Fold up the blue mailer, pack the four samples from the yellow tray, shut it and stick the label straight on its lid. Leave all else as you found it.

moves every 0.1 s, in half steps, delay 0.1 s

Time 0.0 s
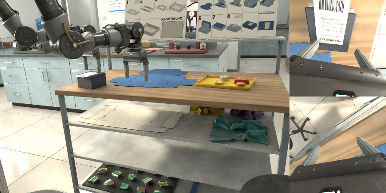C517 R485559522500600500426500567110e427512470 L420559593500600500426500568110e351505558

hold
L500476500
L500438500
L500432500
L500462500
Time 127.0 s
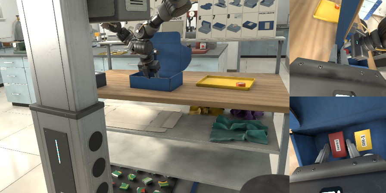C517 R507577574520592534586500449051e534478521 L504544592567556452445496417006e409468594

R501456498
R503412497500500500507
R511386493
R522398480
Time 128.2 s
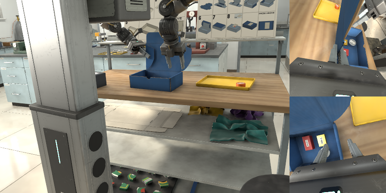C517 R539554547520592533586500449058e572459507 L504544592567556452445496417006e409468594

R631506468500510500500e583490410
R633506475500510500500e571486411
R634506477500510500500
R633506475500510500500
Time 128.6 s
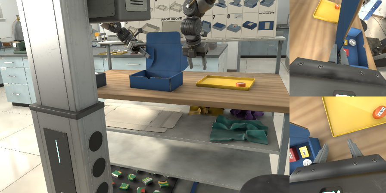C517 R565555540522592532582500443058e589457489 L504544592567556452445496417006e409468594

R633506478500510500500
R630506478500510500500
R627512479500510500500
R622522479500508500500e518504453
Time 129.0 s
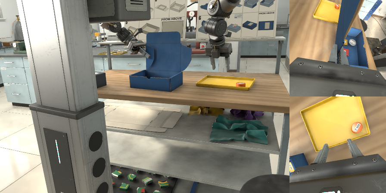C517 R591556536524592530578500437058e599457472 L504544592567556452445496417006e409468594

R606542482
R584552487501502498500
R547542490
hold
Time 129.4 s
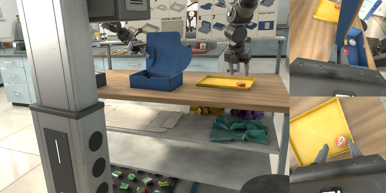C517 R611565532525592529576500435058e602460465 L504544592567556452445496417006e409468594

hold
R497500500
hold
R500516500
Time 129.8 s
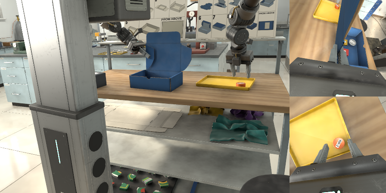C517 R612566532525592530576500435058e602462464 L504544592567556452445496417006e409468594

R499540502
R499556502
R500554503
R500538500
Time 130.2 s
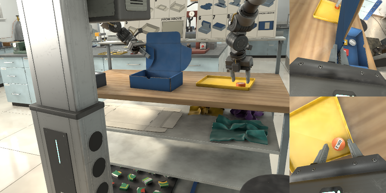C517 R611574533525592529576500435058e600466466 L504544592567556452445496417006e409468594

hold
R500504500
hold
R500500500500500500476
hold
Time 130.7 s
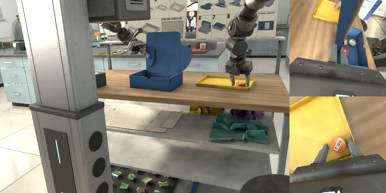C517 R611577533525592530576500435058e599470467 L504544592567556452445496417006e409468594

hold
hold
hold
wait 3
R493460502
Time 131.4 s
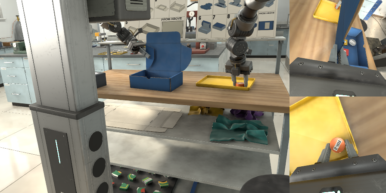C517 R611577533525592530576500435043e599470467 L504544592567556452445496417006e409468594

R482420503
R453392510e514428496
R420400511500498500500
R390428520500494500500
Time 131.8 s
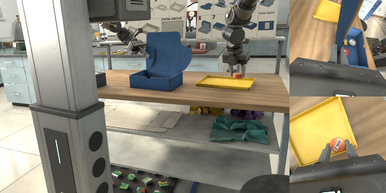C517 R605562533525592530576500435043e601461465 L504544592567556452445495417006e409468594

R373458524499492502500
R365484525499490502500
R362492525500488500500e458500582
R359496523500488500500e450506588
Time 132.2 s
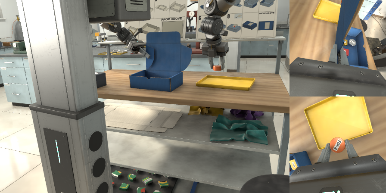C517 R581555538523592531579500439043e598456474 L504544592567556452445496417006e409468594

R359494523500488500500e436504595
R360496521500490500500e429506597
R363494524500490500500
R362498528500492500500
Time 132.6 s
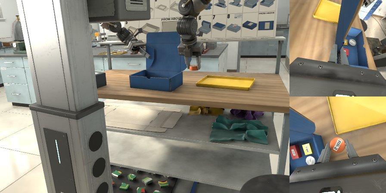C517 R553554542521592533584500446043e587457492 L504544592567556452445495417006e409468594

R366498536500494500500
R366500542
R369500547500498500500e379506579
R370502550e366484576
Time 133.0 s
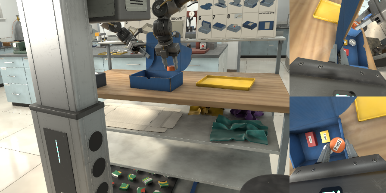C517 R526554550520592533586500448043e567460511 L504544592567556452445495417006e409468594

R374506551e365492562
R389524546e384516542
R408552535e408558520
R446582520
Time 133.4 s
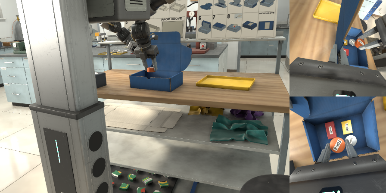C517 R502558560520592533586500449043e541461523 L504544592567556452445496417006e410468594

R482598509
R503584500e497572482
R504554498e505558481
R503526497e510538485
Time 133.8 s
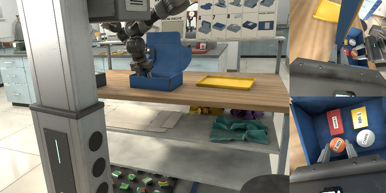C517 R497575562520592533586500449043e532476522 L504544592567556452445495417006e409468594

R503516497500500500514e509526489
R503506500500500500512
hold
hold
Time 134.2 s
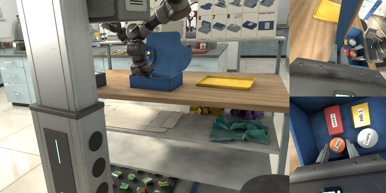C517 R498577561520592533586500449056e533481520 L504544592567556452445496417006e409468594

hold
hold
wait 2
R500454500
R503410500500500500490
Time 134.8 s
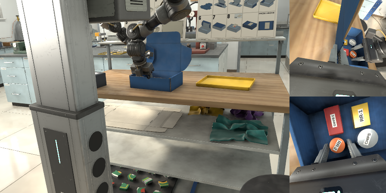C517 R498577561520592533586500449055e533481520 L504544592567556452445496417006e409468594

R513384500503496500500e530412517
R529394496506488499500e546402510
R567422491513472500500e598418483
R604452485521460499500e661464441
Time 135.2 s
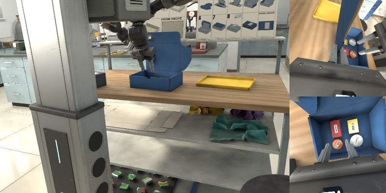C517 R501556561518591537589502454045e539467523 L504544592567556452445496417006e409468594

R629472480526452501500e697490398
R627478479527450502500e696498364
R624476479527450502500
R623476478527450502500
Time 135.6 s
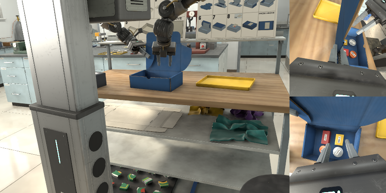C517 R524550557502583555599507485045e573462506 L504544592567556452445495417006e409468594

R624474476527450502500
R629472477530448502500
R626470480531448503500
R627474486531446500500e543492380
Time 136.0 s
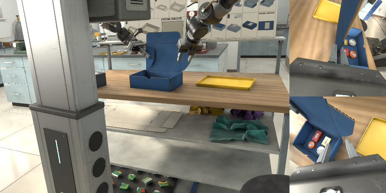C517 R549545553480572566598508521045e599462471 L504544592567556452445496417006e409468593

R610474521530448502500e517492449
R589474569527452502500e494502523
R556484599517466501500
R523496603508484499500
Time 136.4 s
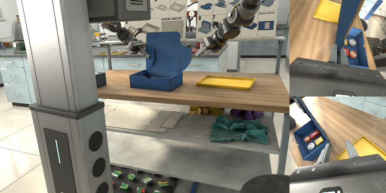C517 R570540562455558568583501555045e602462463 L504544592567557452445496417006e409468594

R483502580
R455502548500502500500
R445498501
R450496461
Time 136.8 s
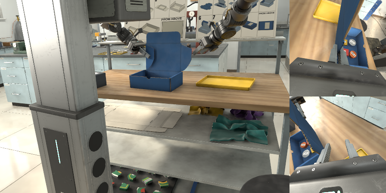C517 R565540574454558567582500557045e598464473 L504544592567556452445495417006e409468594

R463508441500498500500
R469524440500492500500
R457524461500472500500
R435512487500450500500
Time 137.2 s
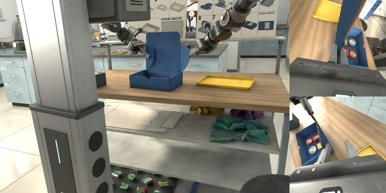C517 R558542563452558566581500559044e600464467 L504544591567556452444496417006e409468594

R419502510500440500500
R415502523499446502500e454490592
R428504539499460502500e448500590
R446506552500474500460
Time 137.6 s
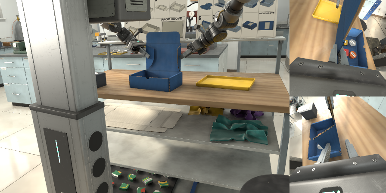C517 R544543565431557544554500584044e595463478 L504544591567556452444495417006e410468594

R470504542500488500460
R487502525501498498460
hold
hold
